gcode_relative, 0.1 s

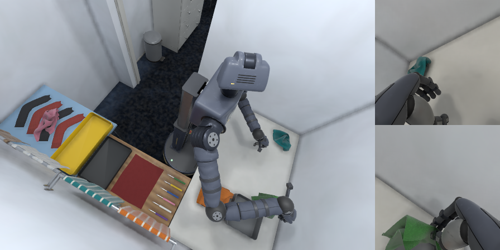R 632 -243 1116, 0 0 -100, 100 6 0, 1, tips 13 36 124, 22 52 126, 4 52 128, -13 47 122, -28 49 110. L 470 154 892, 0 0 -100, -90 -43 0, 40, tips 15 -19 124, 21 -75 125, 4 -74 125, -12 -75 122, -28 -77 109. Base. Camera 48 -497 2085, -10 38 -92, 85 51 12

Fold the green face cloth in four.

T1 G91 G1 X4.2 Y14.5 Z0.1 A0.0 B0.0 C0.0 S0.0
T2 G91 G1 X0.0 Y0.0 Z0.0 A0.0 B0.0 C0.0 S40.5
